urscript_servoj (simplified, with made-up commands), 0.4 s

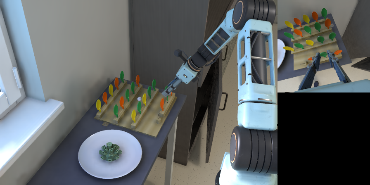R joints 74 50 12 94 43 31 -102, 402 -485 95, 54 0 -84, -2 -100 -1, 30. Torso joints 371. Base. Camera 81 586 968, 31 -72 -62, -92 -39 0
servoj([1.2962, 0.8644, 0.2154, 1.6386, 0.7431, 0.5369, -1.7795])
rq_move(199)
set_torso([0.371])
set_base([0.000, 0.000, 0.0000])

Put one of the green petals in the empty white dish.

servoj([1.1637, 0.7009, 0.0935, 1.7028, 0.7241, 0.6271, -1.4290])
rq_move(201)
